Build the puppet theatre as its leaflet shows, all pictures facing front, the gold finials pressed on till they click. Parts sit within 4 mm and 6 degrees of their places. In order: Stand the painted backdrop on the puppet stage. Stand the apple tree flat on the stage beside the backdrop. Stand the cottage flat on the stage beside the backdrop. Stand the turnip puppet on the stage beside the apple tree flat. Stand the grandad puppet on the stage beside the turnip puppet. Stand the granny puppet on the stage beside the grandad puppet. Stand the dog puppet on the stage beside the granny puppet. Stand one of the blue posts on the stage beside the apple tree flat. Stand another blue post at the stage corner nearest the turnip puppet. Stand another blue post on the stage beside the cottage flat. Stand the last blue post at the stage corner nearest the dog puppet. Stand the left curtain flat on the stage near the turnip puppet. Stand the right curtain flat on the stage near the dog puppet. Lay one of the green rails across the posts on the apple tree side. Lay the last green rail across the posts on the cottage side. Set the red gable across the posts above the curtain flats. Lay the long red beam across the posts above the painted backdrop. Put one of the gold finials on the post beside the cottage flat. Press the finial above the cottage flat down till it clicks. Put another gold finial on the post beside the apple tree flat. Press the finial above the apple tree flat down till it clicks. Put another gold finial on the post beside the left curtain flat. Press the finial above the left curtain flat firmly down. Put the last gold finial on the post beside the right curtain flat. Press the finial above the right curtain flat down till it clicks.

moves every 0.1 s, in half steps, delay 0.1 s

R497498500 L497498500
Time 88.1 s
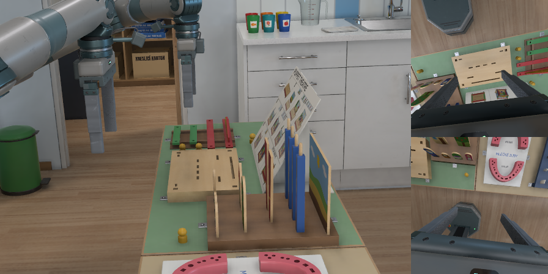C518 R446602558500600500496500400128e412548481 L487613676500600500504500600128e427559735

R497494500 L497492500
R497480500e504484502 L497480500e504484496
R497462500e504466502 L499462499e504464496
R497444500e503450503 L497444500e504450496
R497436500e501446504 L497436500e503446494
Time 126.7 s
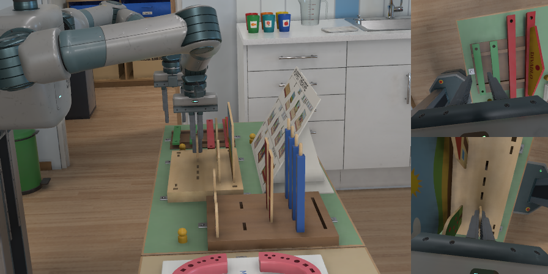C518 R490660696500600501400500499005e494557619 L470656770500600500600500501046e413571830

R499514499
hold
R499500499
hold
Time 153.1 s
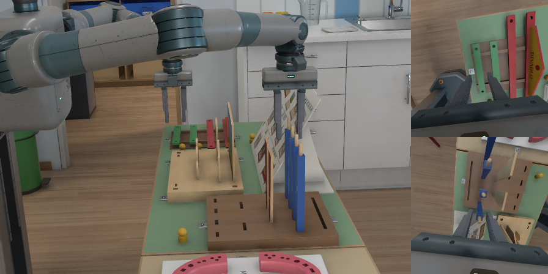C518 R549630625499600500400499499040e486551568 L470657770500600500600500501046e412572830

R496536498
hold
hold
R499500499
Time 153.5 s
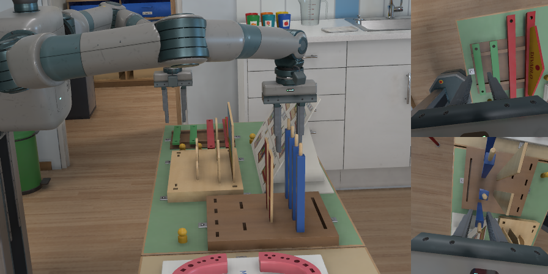C518 R549635625500600500400500499040e487553568 L470656770500600500600500501046e412572830

hold
R499498499500500500460
hold
hold
hold
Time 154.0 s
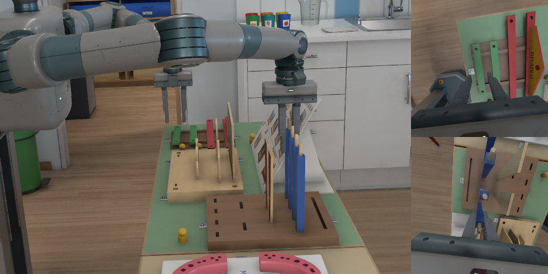C518 R549635625500600500400500499017e487553568 L470657770500600500600500501046e412572830

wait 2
R499472499
R497442500
R496408507
R489390518e492440518
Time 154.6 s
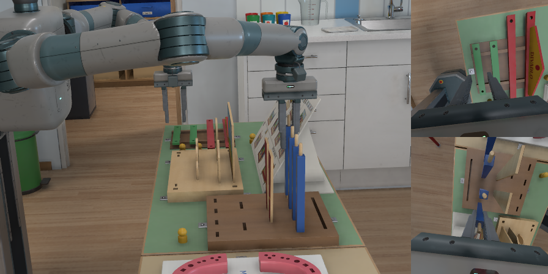C518 R549629625500600500400500499017e486549568 L470657770500600500600500501046e412572830

R482386539
R475390559
R467404580
R464414591
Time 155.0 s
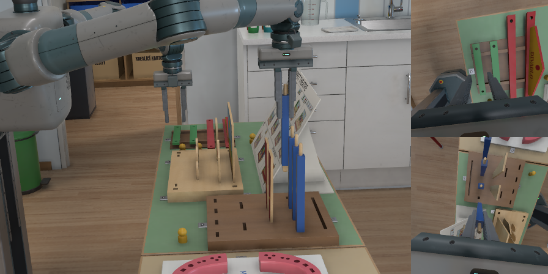C518 R546612631500600500400500499017e485540572 L470656770500600500600500501046e412572830

R460426600
R457436606
R455444610
R454450612e503466585
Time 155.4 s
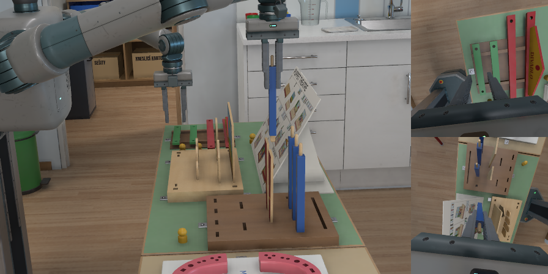C518 R539597651500600500400500499017e486531586 L470657770500600500600500501046e412572830

R455454613
R455458616
R455460616
R455460616
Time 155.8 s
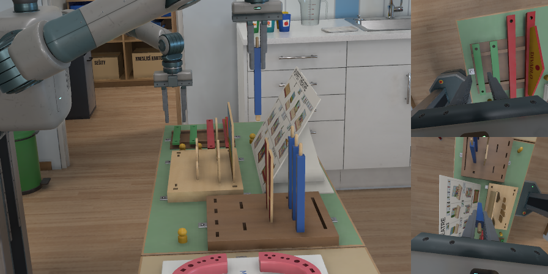C518 R532590670500600500400500499017e486526598 L470657770500600500600500501046e413572830

R454462614
R452462616
R452468616
R453478617
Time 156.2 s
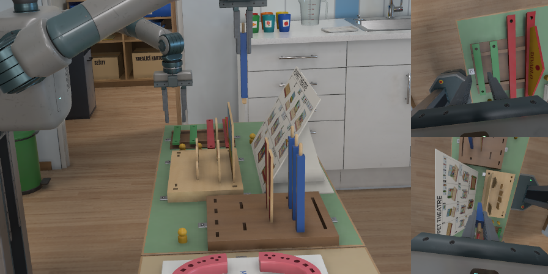C518 R524583691499600500400499499017e484523616 L470657770500600500600500501046e413572830

R457512609e481508603
R461548593
R474586563
R483610535
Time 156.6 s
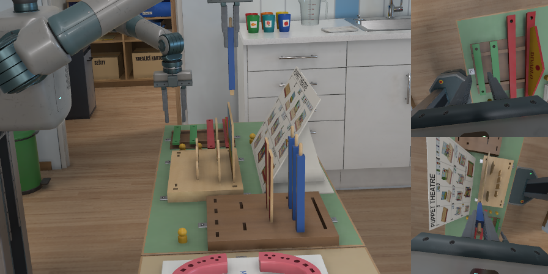C518 R516586713500600499400500499017e481525636 L470657770500600500600500501046e413572830

R492624512
R496628501
R497626500
R496620498
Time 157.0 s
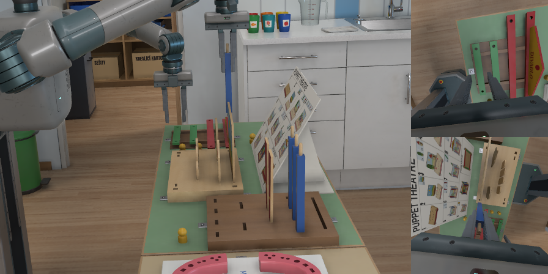C518 R515608716500600500400500499017e485536636 L470656770500600500600500501046e413572830

R496596498
R497570497
R497538497
hold
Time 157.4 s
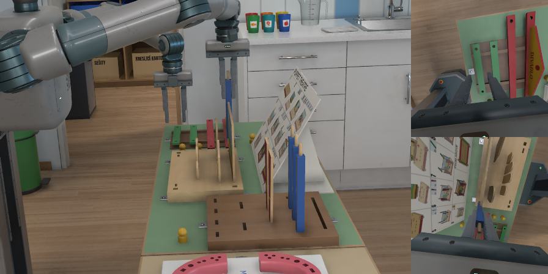C518 R515624716500600500400500499017e488543636 L470657770500600500600500501046e413572830

R499500499
hold
hold
R499506499
R496516498
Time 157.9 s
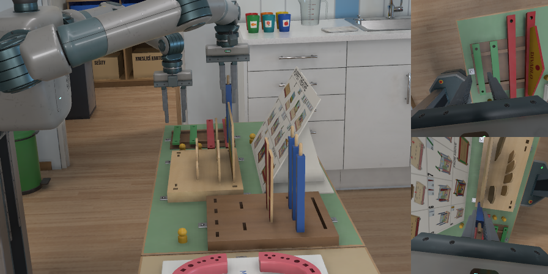C518 R515627716500600500400500499017e488545636 L470657770500600500600500501046e413572830

R496524498
R497526497
R499524499
R499522499
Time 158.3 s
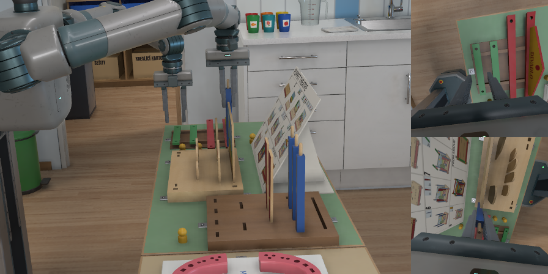C518 R515631716500600500400500499017e488548636 L470657770500600500600500501046e413572830

R499514499
hold
hold
hold
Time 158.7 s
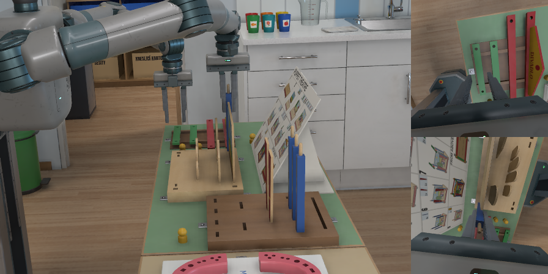C518 R515634716499600500400499499017e489549636 L470657770500600500600500501046e413572830

hold
R497498497501500499500
R497498497501500499519
hold
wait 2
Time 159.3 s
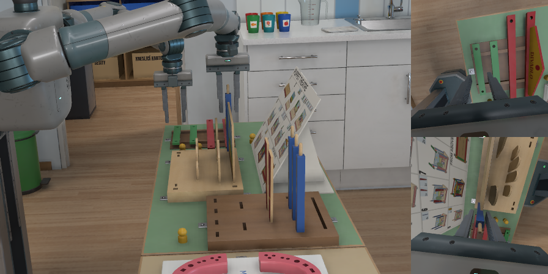C518 R515634716500600500400500499036e489549636 L470657770500600500600500501046e413572830

hold
hold
hold
hold
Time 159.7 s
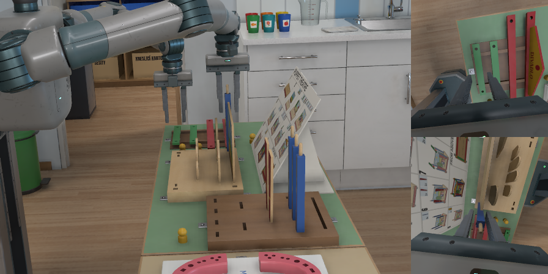C518 R515634716500600500400500499036e489549636 L470657770500600500600500501046e413572830

hold
R497496497
hold
hold
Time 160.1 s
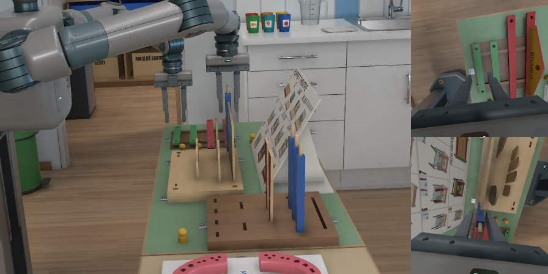C518 R515634716500600500400500499036e489548636 L470657770500600500600500501046e413572830

hold
R497472497
R497446497e491470505
R497420497
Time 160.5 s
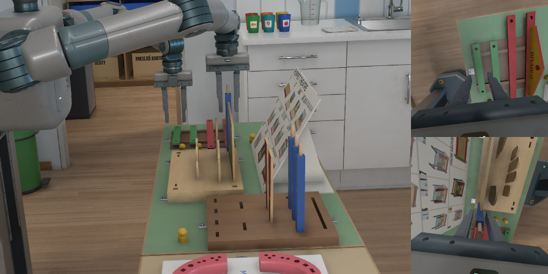C518 R515631716500600500400500499036e488546635 L470657770500600500600500501046e413572830

R497412497
R499408496
R503414486
R513430452
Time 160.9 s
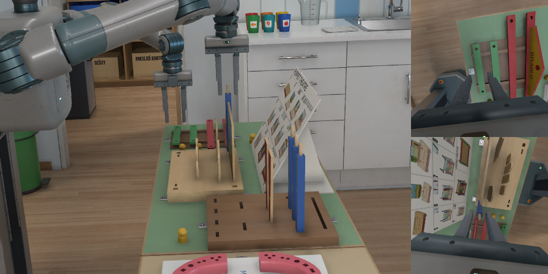C518 R515616716500600500400500499036e486537635 L470656770500600500600500501046e413572830

R523450416
R532470388
R534482378
R535488377e509492404
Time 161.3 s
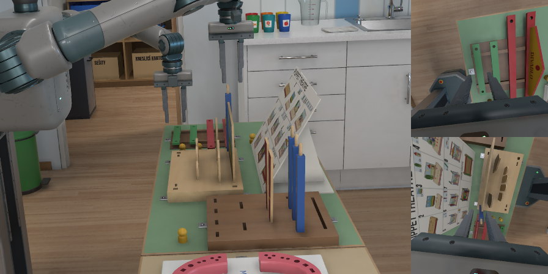C518 R519608701500600501400500499036e488533619 L470657770500600500600500501046e413572830

R534492378e505494405
R534494378e500496407
R535496377
R535498377
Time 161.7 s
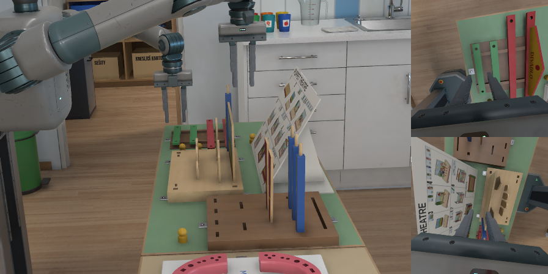C518 R526606680500600501400500499036e488532600 L470657770500600500600500501046e413572830

R535500377499500501503
R535500377
R535500377
R535500377
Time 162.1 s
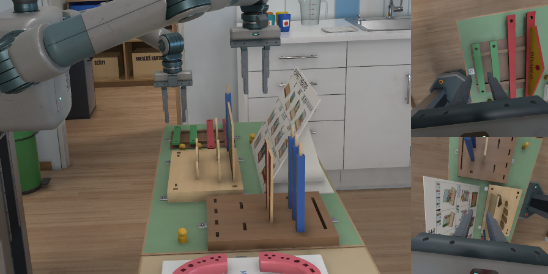C518 R532607660500600501400500499039e487533588 L470657770500600500600500501046e412572830

R535500377
R537502378e481510433
R537502378
R535502377
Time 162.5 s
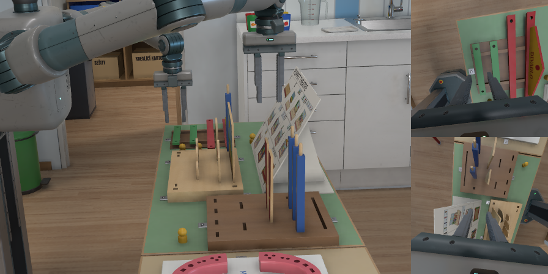C518 R540607636499600501400499499039e483536570 L470657770500600500600500501046e412572830

R534506378
R532518385
R529532399
R518560434
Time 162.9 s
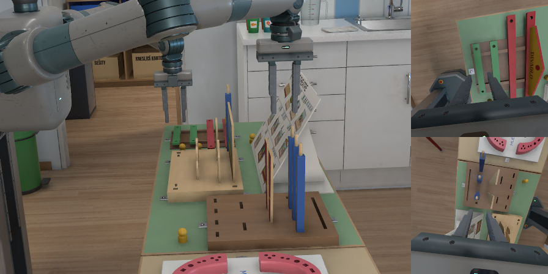C518 R547609615499600501400499499039e480540560 L470656770500600500600500501046e412572830

R508584468
R500598492e510546496
R499598499
R497582500
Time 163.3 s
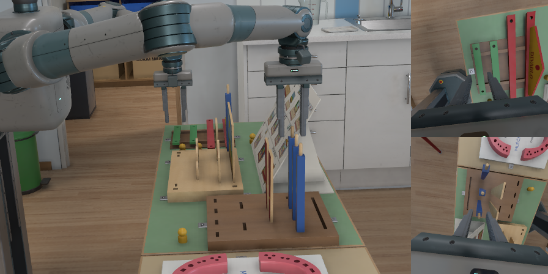C518 R549624609499600500400499499039e481548558 L470656770500600500600500501046e412572830

R497562500
R497536497
hold
hold
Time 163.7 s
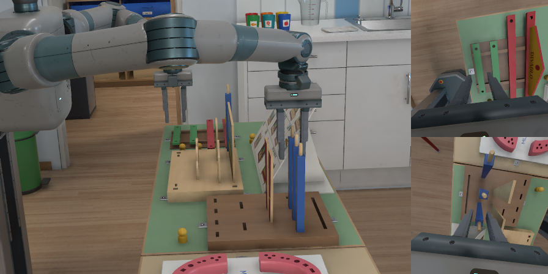C518 R549635609499600500400499499039e482552558 L470657770500600500600500501046e412572830

hold
R497498500501500499461
hold
hold
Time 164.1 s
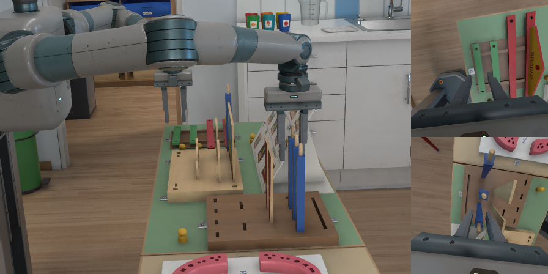C518 R549635609500600500400500499017e482553557 L470657770500600500600500501046e412572830

hold
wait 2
R499470499
R499440499
R496406501
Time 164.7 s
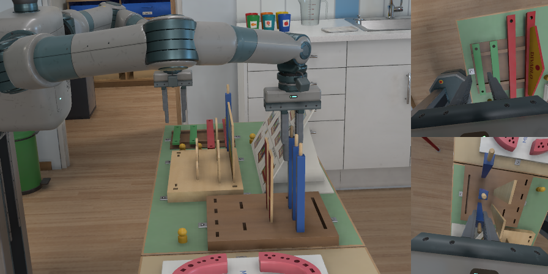C518 R549633609500600501400500499017e481551557 L470657770500600500600500501046e412572830

R491390505
R484378515e492440515
R476376527e491432522
R466382543
